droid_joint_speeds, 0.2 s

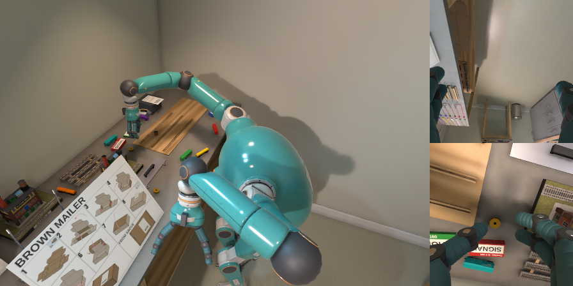R joints 122 75 -78 90 -74 96 140, 545 -258 131, 0 2 -100, 10 99 2, 32, tips 0 -25 145, 12 24 146, -12 24 146. L joints 57 129 3 138 -63 104 -145, 299 381 207, 12 46 -88, -96 27 1, 126, tips 0 75 145, 12 -74 147, -12 -74 147. Torso joints 388. Base. Camera 273 717 866, -9 -77 -63, -100 6 6

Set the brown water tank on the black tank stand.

[-0.32, 0.71, 0.00, 0.47, -0.07, -0.19, -0.12, 0.74, 0.000, 0.000, 0.000, 0.000, 0.000, 0.000, 0.000, 0.000, 0.000, -0.01, 0.01, 0.01, 0.00, 0.00, 0.00, 0.00, 0.00, 0.000, 0.000, 0.000, 0.000, 0.000, 0.000, 0.000, 0.000, 0.000, 0.000, 0.000, 0.000, 0.00]
